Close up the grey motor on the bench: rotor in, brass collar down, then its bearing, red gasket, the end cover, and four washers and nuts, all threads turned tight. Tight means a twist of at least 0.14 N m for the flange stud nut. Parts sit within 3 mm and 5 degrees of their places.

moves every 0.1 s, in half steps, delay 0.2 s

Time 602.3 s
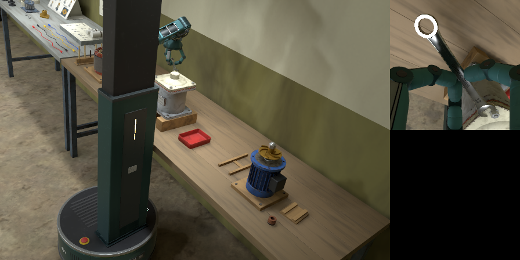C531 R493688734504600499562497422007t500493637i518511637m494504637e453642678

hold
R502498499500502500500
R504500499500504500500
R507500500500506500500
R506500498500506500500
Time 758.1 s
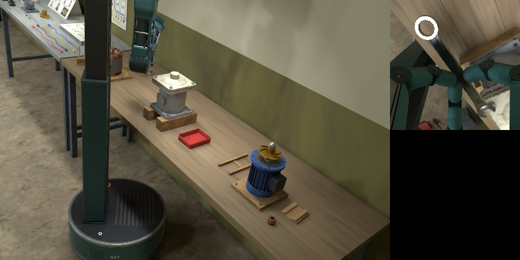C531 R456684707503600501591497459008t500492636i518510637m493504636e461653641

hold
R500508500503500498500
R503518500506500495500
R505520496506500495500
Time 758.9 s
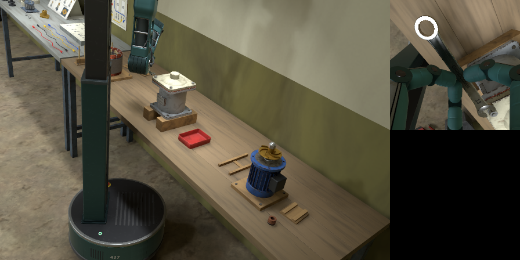C531 R457688707507600505592496460008t500492636i518510637m493504636e460653636

hold
R500500500
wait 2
R502500499
R503500498
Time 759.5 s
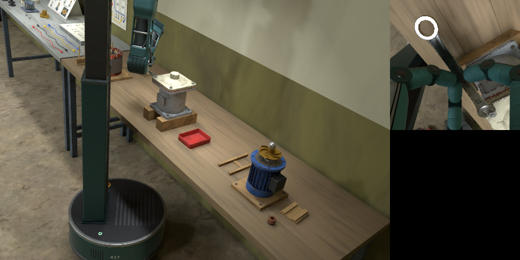C531 R458688706507600505592496460008t500492636i518510637m493504636e460652635

R505500496
hold
R503500498
R503500498
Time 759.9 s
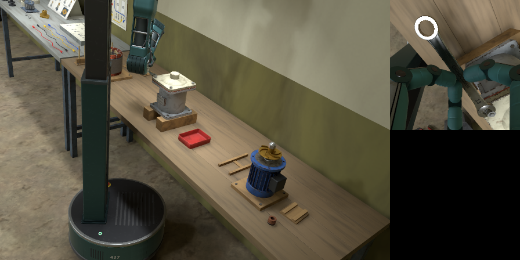C531 R459689706507600505592496460008t500492636i518510637m493504636e459652634

hold
hold
R505498496
R509500495500502500500
R509500498500506500500
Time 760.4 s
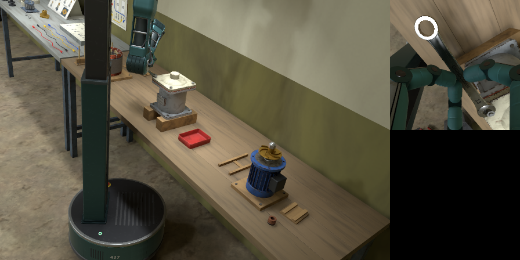C531 R459689705507600505592496460008t500492636i518510637m493504636e459652634

R510500503500512500500
R513500507500520500500
R517500512500528500500
R519500515500532500500
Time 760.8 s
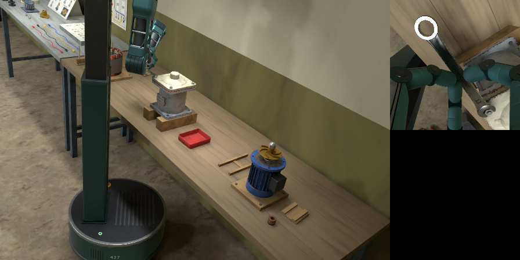C531 R461689705507600505590496456008t500492636i518510637m493504636e458652634

R522500516500534500500
R524498515502534499500
R524498512502534499500
R523498510502530499500
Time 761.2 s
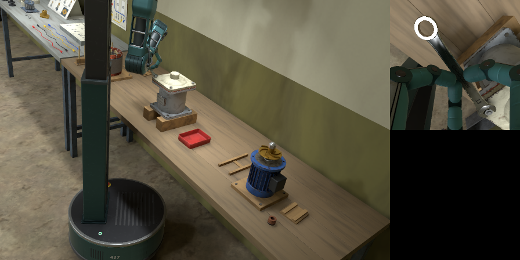C531 R465689708508600503577496437008t500492636i518510637m493504636e458652635

R522500509500526500500
R516500505500520500500
R511500504500512500500
hold
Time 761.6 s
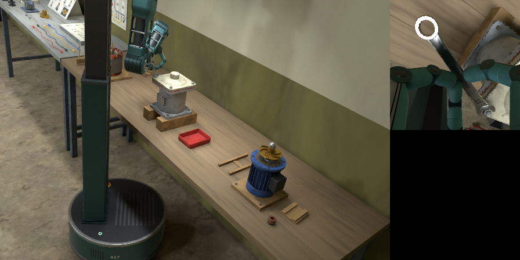C531 R470689710508600502561496421008t500492636i518510637m493504636e457652636

hold
hold
R503500500502502499500
R506500501500506500500
R510500503500514500500
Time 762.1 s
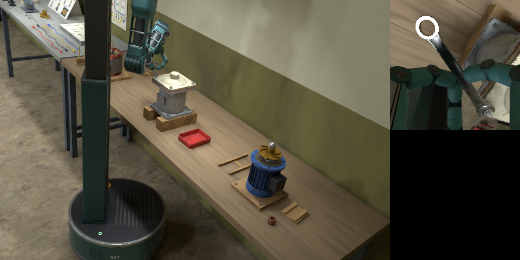C531 R471689710508600501556496417008t500492636i518510637m493504636e457652636

R514500502500520500500
R520498503500524500500
R524498502500528500500
R521500501500526500500
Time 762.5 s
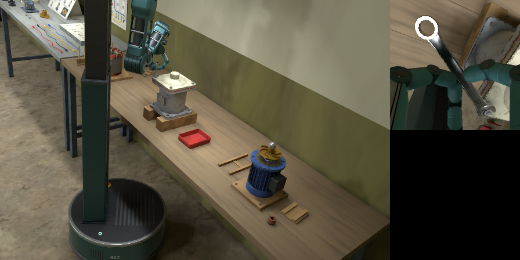C531 R473689711509600501548497412008t500492636i518510637m493504636e457652636

R518500501499522498500
R514500499499516498500
R510500500500510500500
hold
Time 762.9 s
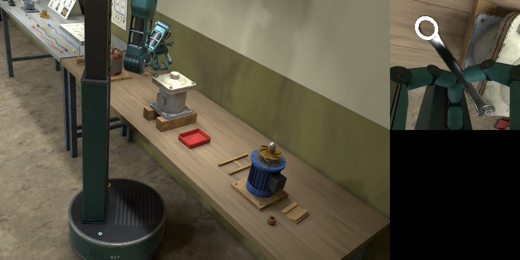C531 R478689711509600499530496405008t500492636i518510637m493504636e457652636

hold
hold
R504500499500504500500
R509500498500510500500
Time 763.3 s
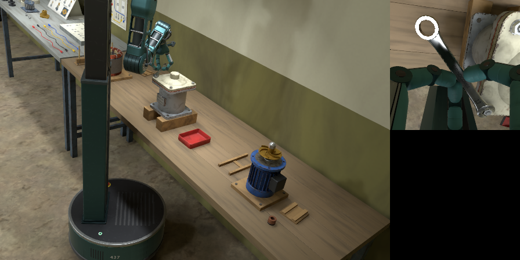C531 R479689711509600498526496403008t500492636i518510637m493504636e457652636

R516500498500518500500
R522500496500528500500
R525500493500532500500
R525500490500530500500
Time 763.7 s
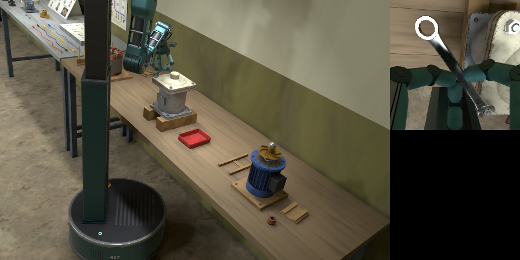C531 R480689710509600498518496402008t500492636i518510637m493504636e456652636

R520500493500524500500i495497497m505497496
R514500495500514500500
R508500497500506500500t500503497i494496496m506497495
Rt500504497i493496496m507496495
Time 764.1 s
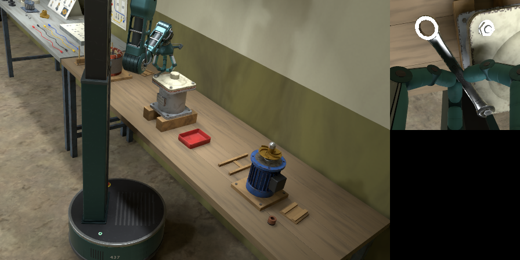C531 R485689709508600496498496400008t500492636i518510637m493504637e456652636

Rt500505497i492495495m508496494
hold
Rt500506496i491495494m509495493
R504498499500502500500i490494494
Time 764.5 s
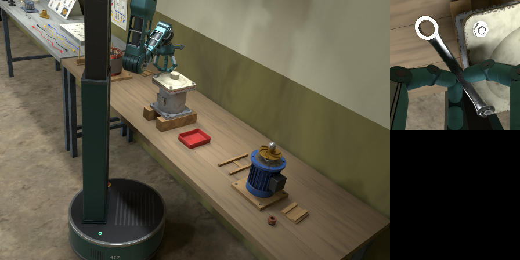C531 R486689709507600496494496400008t500492636i518510636m493504636e456652636

R506498498500506500500t500506495i489494493m510494492
R509500495500510500500
R511500494500512500500t500507495i488493492m511493491
R511500494500510500500t500508494m512493490
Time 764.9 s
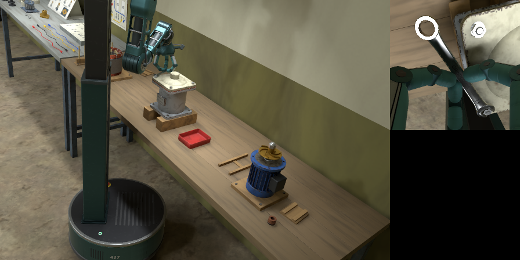C531 R486688708507600495491496400007t500492636i518510636m493504636e456652636

R509500495500508500500i487492491m512493489
hold
Rt500509493i485492490m514492488
hold
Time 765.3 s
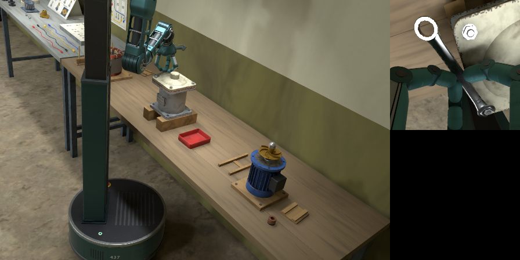C531 R487688708507600495483496401007t500493636i518510636m494504636e455652636

Rt500510492i484491489m515492487
hold
Rt500511491i483490487m516491485
R502500499500498500500
R500500500500496500500t500512490i482489486m517490484
R500500500500496500500
R500500503500496500500t500512490i480489485m518490483
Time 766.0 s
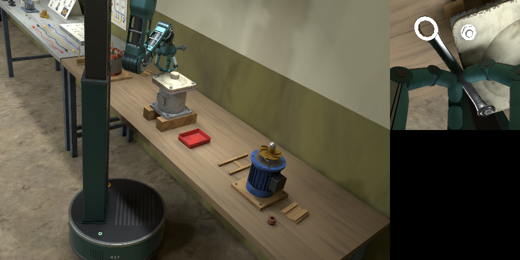C531 R487688708507600495483496401007t500493636i518510636m494504636e455652636

R498500504500496500500
R502500509t500513489i479488484m519489481
R504500512
R508496517t500514488i478487482m520489480
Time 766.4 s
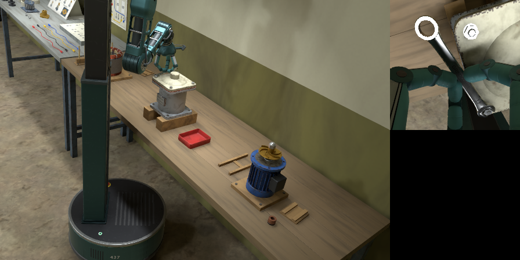C531 R487689708508600495485496401007t500493635i518510636m494503636e456652636

R509496521
R511494524t500515487i477487481m520488478
R512494526
R505500514t500515487i476486479m521488478
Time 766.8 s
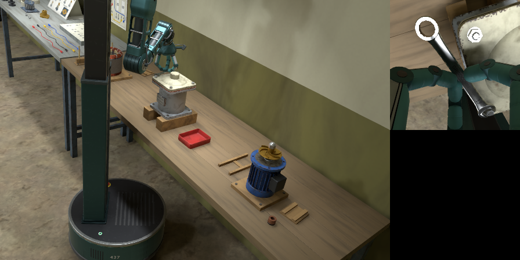C531 R488688710508600495485496401006t500494635i518510637m494503636e457653638

Rt500515486i476486477m521488477
Rt500516486m522487476
Ri476486475
Rt500516485i475486474m523487475
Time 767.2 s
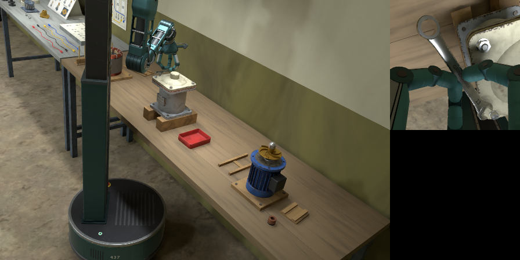C531 R489688713507600495486496401005t500494635i517510638m494503635e458653642

Rt500517485
R500500503i474485473m523486474
R500500503t500517484i474485472m524486473
hold
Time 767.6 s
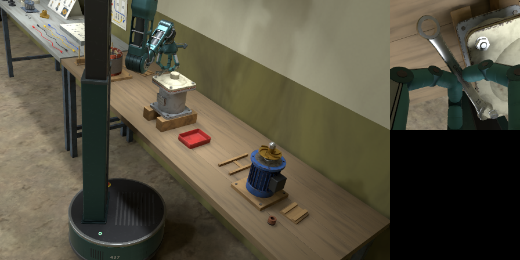C531 R489688713507600495486496401005t500494635i517510638m494503635e458653641

hold
hold
hold
R496494505
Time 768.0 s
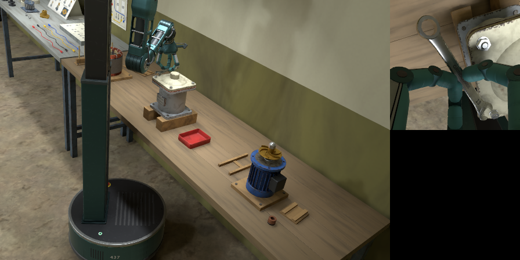C531 R489688713507600495486496401005t500494635i517510638m494503635e458653642

R490488510
R479478519500498500500
R470474526501494502500
R461484535501482504500
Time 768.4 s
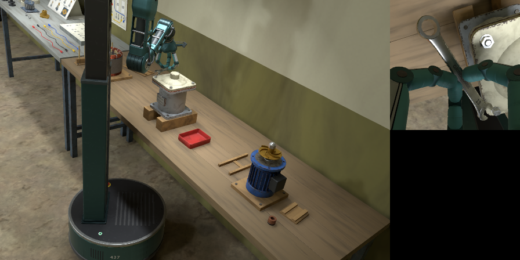C531 R488687714507600495486496401005t500494635i517510638m494503635e459654642

R456496541501470504500
R455504543502466506500
R455506543502464506500
R455506540502464506500
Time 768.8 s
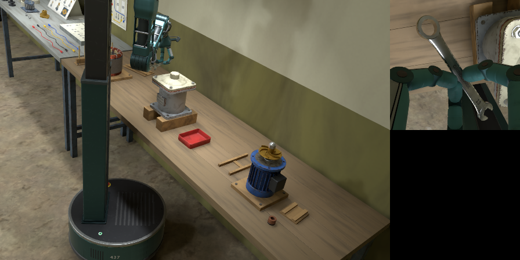C531 R479683722506600497502497400005t500494635i517510638m495503635e462654648

R455508540502464506500
R456516539502464506500
R460528536502464506500
R466544534501464504500
